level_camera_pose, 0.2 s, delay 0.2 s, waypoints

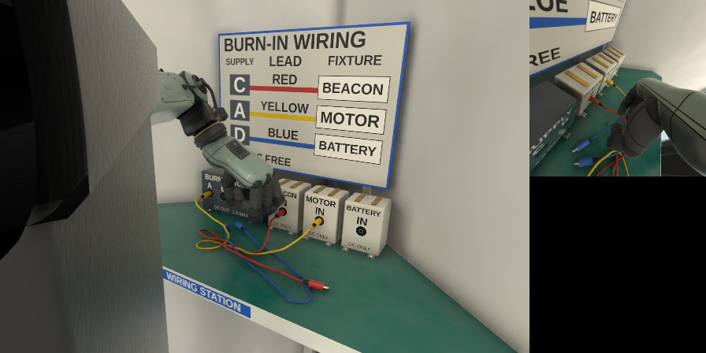R -20 263 625, 4 99 16, 89 4 -46, 10, tips 22 36 128, 23 77 131, 8 52 89, -14 48 79. Base. Camera 327, 1 28 96, 100 -2 0
R495566406504599516589504454010t500500500i500500500m500500500r500500500 B500500500

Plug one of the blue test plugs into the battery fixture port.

R484570412506599516591502458010m500500501
